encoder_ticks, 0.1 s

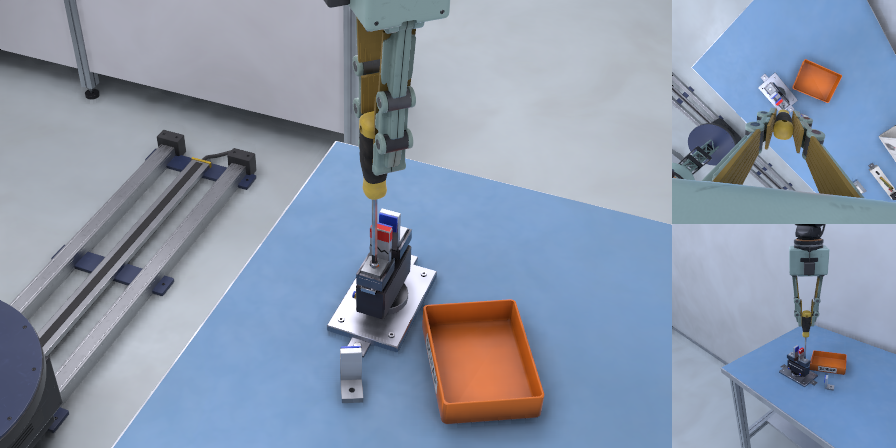R joints 2 45 72 0 63 136, 959 -36 266, 0 0 -100, 67 -74 0, 30. Torso joints 166. Camera 1259 -827 881, -31 69 -65, 92 40 -1
2072,2557,2866,2045,2769,3594,30,166

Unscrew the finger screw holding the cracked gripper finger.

2072,2555,2874,2047,2760,3357,0,166
